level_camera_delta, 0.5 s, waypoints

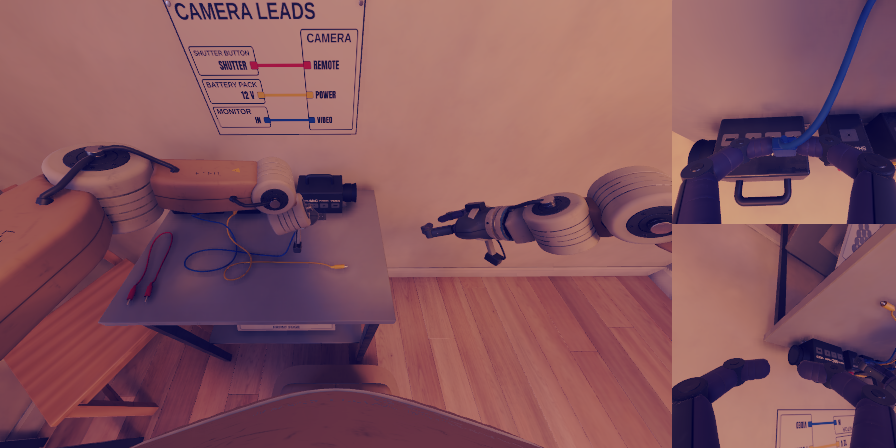R 230 410 345, -35 71 61, -86 0 -50, 24, tips 0 -21 130, 0 20 131. L -91 494 436, -1 77 64, -100 0 -1, 15, tips 0 17 129, 0 -15 130. Base. Head 0 50. Camera 564, 0 77 64, 100 0 0

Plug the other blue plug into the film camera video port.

R500500500500500500501t500500500i500500500 L500500500500500500485t500483489i500527481 B501412501
